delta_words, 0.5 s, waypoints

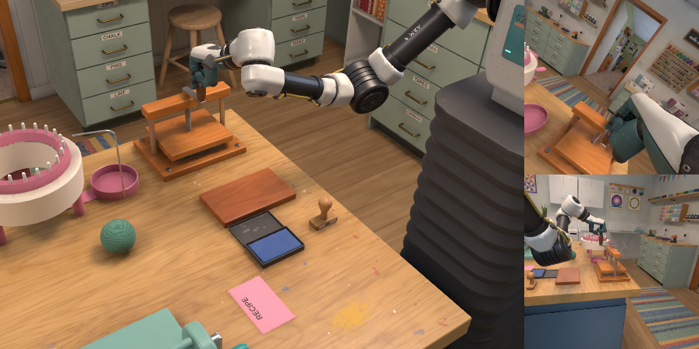R -135 713 1233, -30 94 17, -64 -33 69, 0, tips 21 44 81, 17 51 125, 6 43 74, -10 40 67, -22 39 60. Camera 946, 2 62 79, 100 -2 0

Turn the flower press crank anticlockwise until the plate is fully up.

R right 30 away 107 tipaway 0t500500500i500496500m500500500r500500500l500500500
